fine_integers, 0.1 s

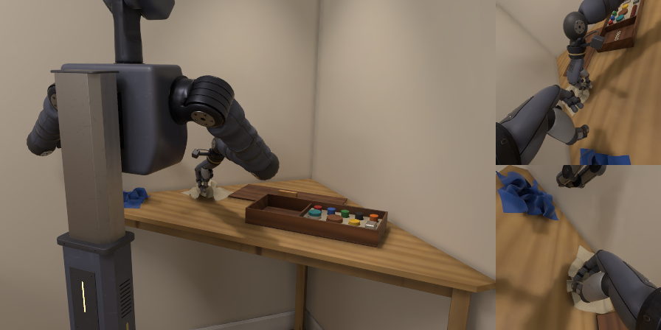R 547 64 51, 0 0 -100, 46 89 0, 0, tips 15 40 123, 17 55 124, 7 45 63, -10 43 56, -22 42 51. L 447 193 171, 0 0 -100, -71 70 0, 34, tips 15 -22 124, 24 -72 125, 6 -72 125, -10 -40 66, -21 -39 60. Base. Camera -895 -743 550, 89 38 -24, 40 -92 1
54671,6361,5114,-7491,-30507,39,0,1511,4009,12280,1651,5484,12439,674,4507,6286,-1042,4309,5571,-2198,4197,5068,44694,19294,17139,12112,-28943,6,3427,1523,-2234,12396,2355,-7156,12523,616,-7166,12531,-970,-4010,6615,-2136,-3879,5970,0,0,0

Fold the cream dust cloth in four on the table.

54651,6363,5131,-7491,-30508,37,0,1730,5691,11587,1942,3859,11689,671,4510,6278,-1063,4341,5555,-2157,4194,5061,44693,19285,17141,12113,-28943,5,3444,1530,-2215,12393,2357,-7166,12562,618,-7131,12498,-971,-4010,6620,-2118,-3931,5918,0,0,2
